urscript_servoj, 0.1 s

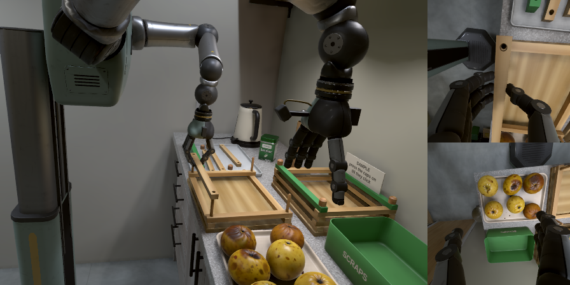R joints -37 126 27 98 -70 25 33, 505 -454 301, 0 0 -100, 0 100 0, 126, tips 0 -75 145, 23 74 147, 0 74 147, -23 74 147. L joints 95 21 -113 122 -67 -3 10, 364 66 126, -7 -2 -100, 100 4 -7, 16, tips 0 20 145, 23 -14 146, 0 -14 147, -23 -14 146. Torso joints 919. Base. Camera 198 -934 521, 21 93 -31, 98 -19 8
servoj([-0.6469, 2.2010, 0.4741, 1.7155, -1.2216, 0.4442, 0.5698]) # right
rq_move(0) # right
set_thumb([0.000, -0.075, 0.145]) # right
set_index([0.023, 0.074, 0.147]) # right
set_middle([0.000, 0.074, 0.147]) # right
set_ring([-0.023, 0.074, 0.147]) # right
servoj([1.6570, 0.3719, -1.9796, 2.1217, -1.1745, -0.0598, 0.1772]) # left
rq_move(223) # left
set_thumb([0.000, 0.020, 0.145]) # left
set_index([0.023, -0.014, 0.146]) # left
set_middle([0.000, -0.014, 0.147]) # left
set_ring([-0.023, -0.014, 0.146]) # left
set_torso([0.919])
set_base([0.000, 0.000, 0.0000])

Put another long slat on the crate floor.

servoj([-0.6462, 2.2004, 0.4739, 1.7165, -1.2219, 0.4437, 0.5699]) # right
servoj([1.6494, 0.3731, -1.9850, 2.1192, -1.1697, -0.0693, 0.1724]) # left
rq_move(252) # left
set_thumb([0.000, -0.005, 0.134]) # left
set_index([0.023, -0.002, 0.141]) # left
set_middle([0.000, 0.000, 0.142]) # left
set_ring([-0.023, 0.003, 0.139]) # left
set_base([0.000, 0.000, -0.0002])
